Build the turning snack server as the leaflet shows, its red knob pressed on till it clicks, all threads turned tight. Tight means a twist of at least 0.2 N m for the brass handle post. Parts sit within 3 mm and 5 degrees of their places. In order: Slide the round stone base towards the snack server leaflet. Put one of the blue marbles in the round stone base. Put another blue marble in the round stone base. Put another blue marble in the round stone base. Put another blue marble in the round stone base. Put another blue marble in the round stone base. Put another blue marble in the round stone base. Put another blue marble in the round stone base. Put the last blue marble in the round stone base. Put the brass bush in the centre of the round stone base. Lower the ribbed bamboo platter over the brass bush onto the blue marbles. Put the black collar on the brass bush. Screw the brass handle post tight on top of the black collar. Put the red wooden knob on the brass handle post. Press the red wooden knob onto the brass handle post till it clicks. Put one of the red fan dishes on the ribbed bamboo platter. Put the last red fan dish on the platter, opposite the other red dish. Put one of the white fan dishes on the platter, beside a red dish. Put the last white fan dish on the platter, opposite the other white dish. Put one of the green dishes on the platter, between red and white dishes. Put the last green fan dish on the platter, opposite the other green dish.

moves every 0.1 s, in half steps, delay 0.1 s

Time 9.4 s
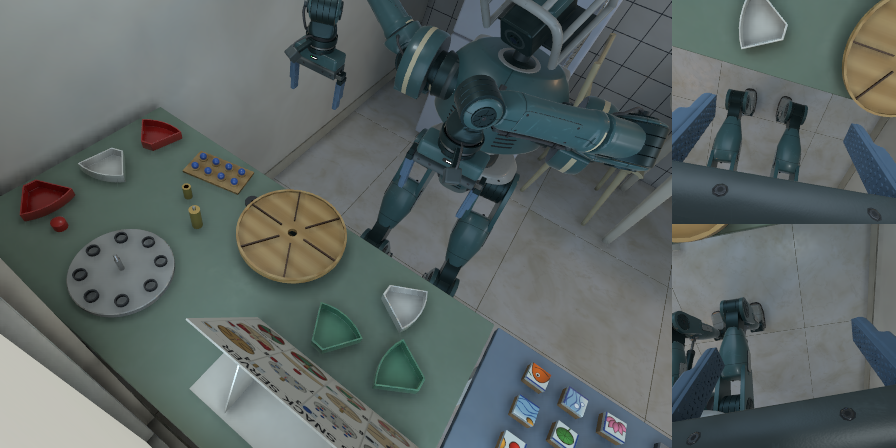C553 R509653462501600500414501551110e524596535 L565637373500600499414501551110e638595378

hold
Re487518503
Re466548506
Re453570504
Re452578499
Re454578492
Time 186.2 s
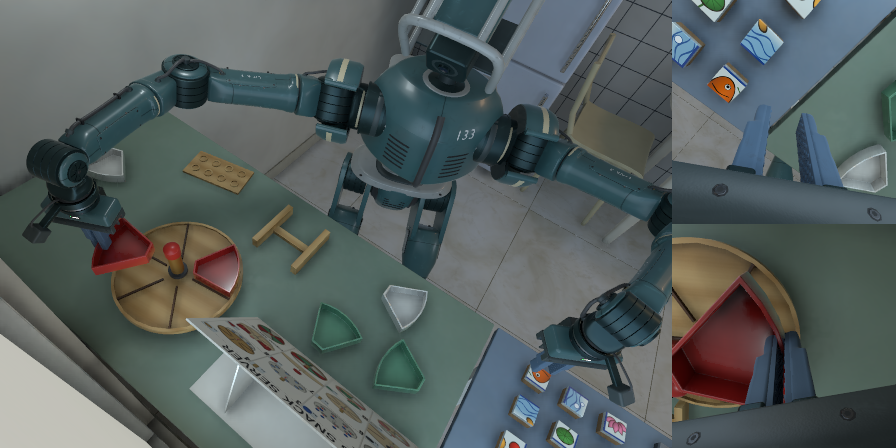C553 R412678357500600500400500502004e443629425 L621672308500600499400500508024e675620360

R509548495500488500500
R508526501
hold
hold
hold
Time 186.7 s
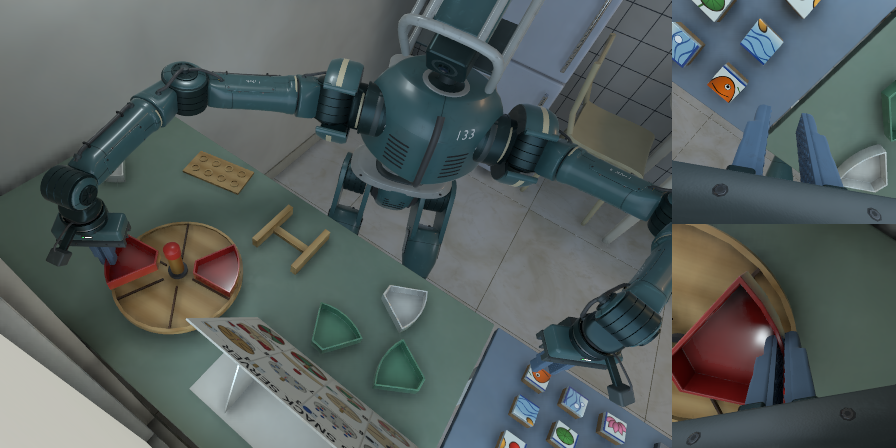C553 R413687356500600500400500492004e443631426 L621672308500600500400500508024e675620360

R498516507
R496532514
R496542514
R500542506
R501540502
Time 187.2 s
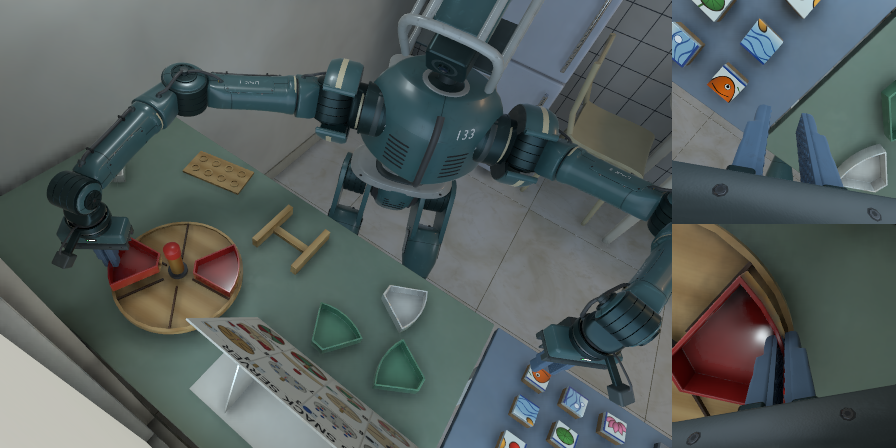C553 R413696358500600500400500492004e442634427 L621672308500600500400500508024e675620360

R500534500500500500514
R500518500
hold
R500500500
R500496500
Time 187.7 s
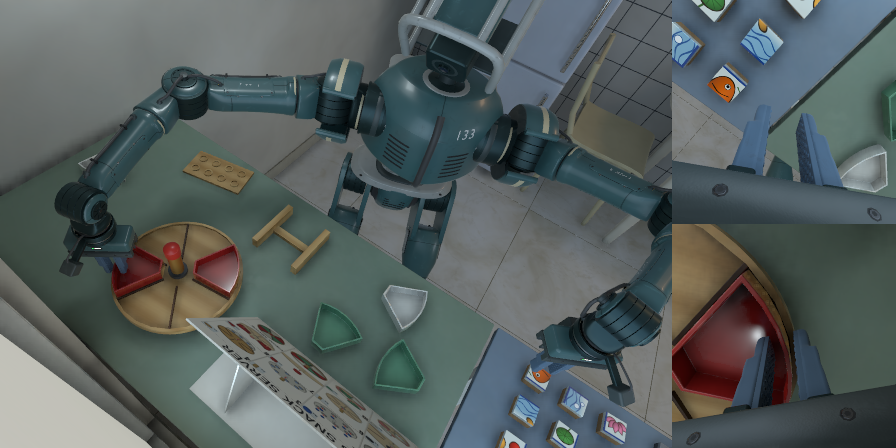C553 R413699358500600500400500492018e442635427 L621672308500600500400500508024e675620360

R500474503
R494450511500506500500
R478448542500532500500
R460460577500562500506
R447480604500578500500
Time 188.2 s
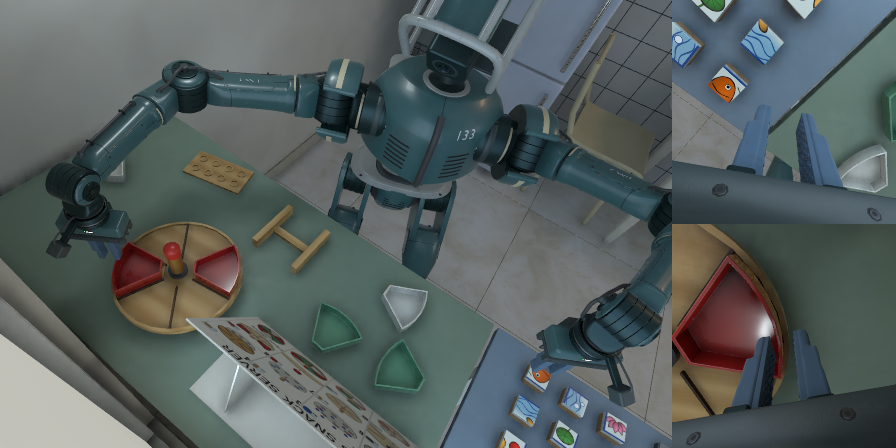C553 R408690367500600500401500515023e441634435 L621672308500600500400500508024e675620360

R440496618500584500500
R439504622500588500500
R439506622500590500500
R437504620500590500500
R439504622500590500500
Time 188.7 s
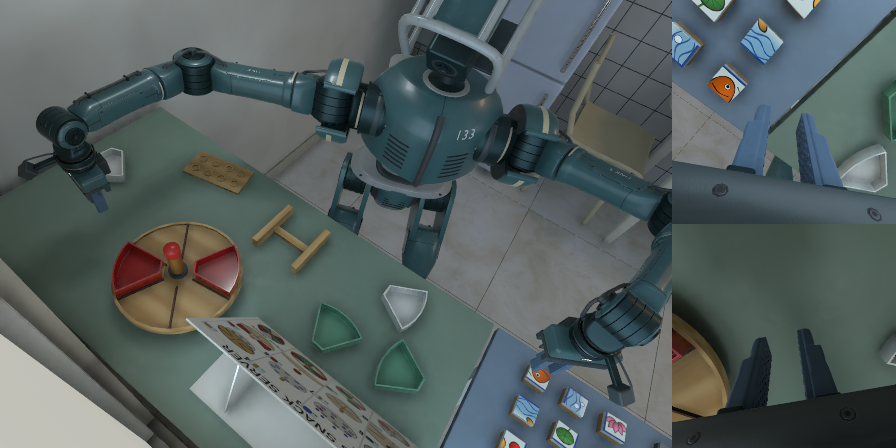C553 R391690401500600500449500586024e441640455 L621672308500600500400500508024e675620360

R439504622500590500500e511524543
R439508619500588500500e509522532
R445518608502582499500e506514519
R455530592500570500500e503510513
R472540556501542502500
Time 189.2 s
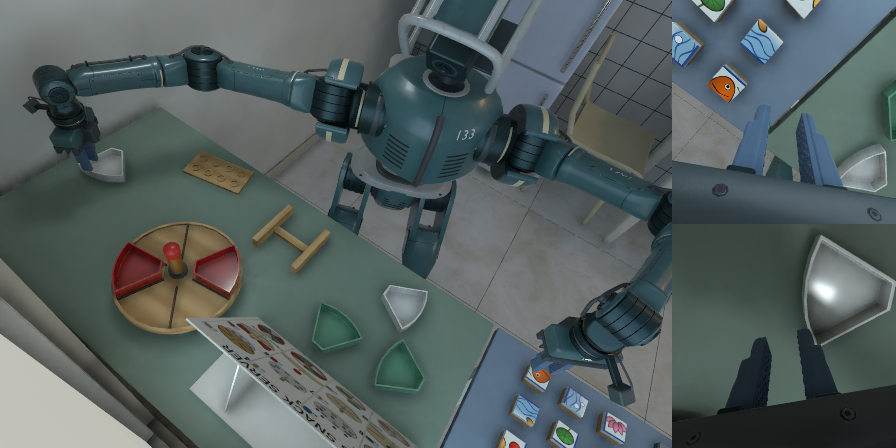C553 R378694427501600500514500599024e443645464 L621672308500600500400500508024e675620360

R487542525
R497528505
hold
R500500497500500500500
hold
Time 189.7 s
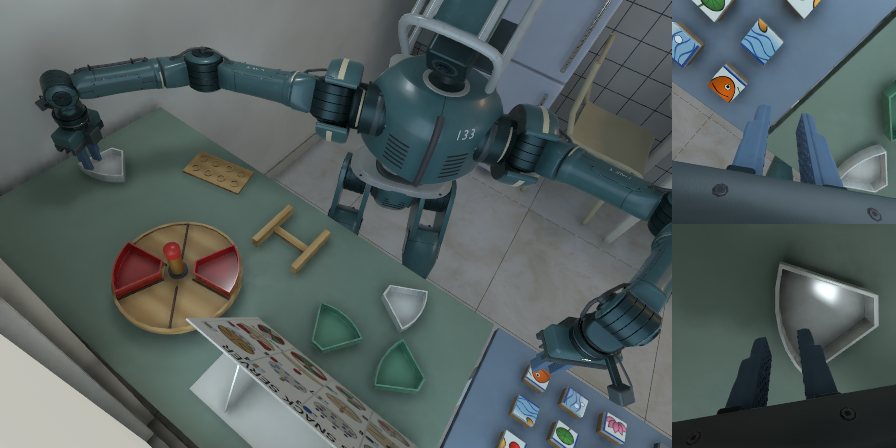C553 R376700431500600500521500598024e444645464 L621672308500600500400500508024e675620360

hold
R502524496
R505548493
R503556495
R500548497500498500476
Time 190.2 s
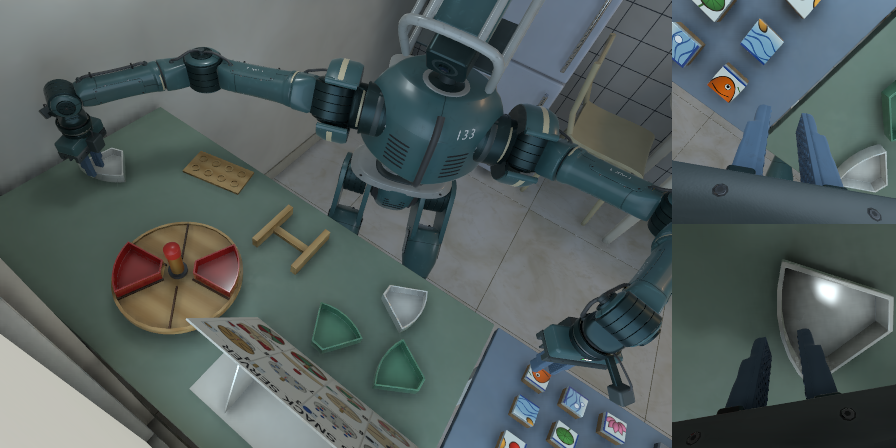C553 R377709429500600500521500598024e443645463 L621672308500600500400500508024e675620360

R500528500
hold
R500500500
hold
hold
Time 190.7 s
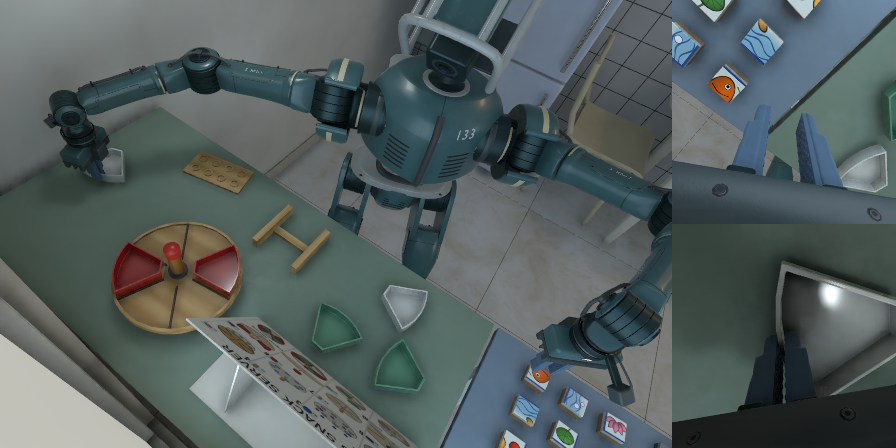C553 R377711430500600500520500598004e443645463 L621672308500600500400500508024e675620360

R500494500
R502472496
R505446488500502500500
R520424462500504500500
R535416433500506500500
